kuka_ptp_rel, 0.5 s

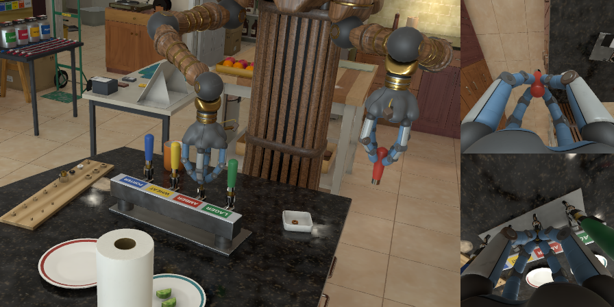R joints 11 91 -103 68 -85 78 -140, 796 28 162, 0 -1 -100, 96 29 0, 14, tips 0 -16 178, 17 0 178, 0 18 178, -17 0 178. L joints 53 92 -77 65 86 -102 150, 795 528 360, 0 0 -100, 74 -67 0, 23, tips 0 22 178, 21 1 179, 0 -20 178, -21 0 179. Torso joints 480. Base. Camera 2074 653 860, -85 -36 -40, -42 90 8

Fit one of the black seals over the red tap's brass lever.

R: PTP_REL {A1 -0.30, A2 -1.10, A3 -0.65, A4 -0.61, A5 -0.63, A6 -0.97, A7 -0.14}
R: GRIP(0.0)
L: GRIP(7.2)
